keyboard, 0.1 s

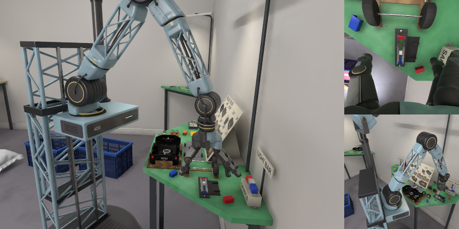R 142 471 827, 2 100 0, 100 -2 -7, 152, tips 0 -92 176, 30 122 159, 0 90 178, -30 122 159. Camera 545, 1 28 96, 100 -2 0

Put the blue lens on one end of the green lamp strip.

> a1 r1 x9 thumb 0 4 1 middle 0 -3 0
